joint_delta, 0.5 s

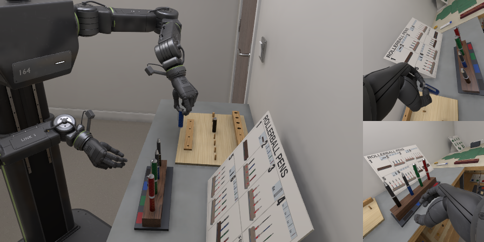R joints 9 22 -72 116 -44 -68 140, 382 50 73, 49 69 -53, 81 -58 0, 26, tips 13 20 104, 20 58 105, 5 59 105, -8 34 55, -18 33 50. L joints 83 67 -95 122 54 -55 49, 491 221 196, 0 0 -100, -96 29 1, 4, tips 15 -27 90, 15 -49 92, 6 -38 53, -8 -36 47, -18 -35 43. Torso joints 799. Base. Camera 977 -480 616, -51 73 -46, 81 58 2

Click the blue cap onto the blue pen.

R501500500507503495494501t500500500i500500500m500500500r500500500l500500500 L533285522468481369654496t501483490i503517488m500500500r500500500l500500500 T496 B500500500
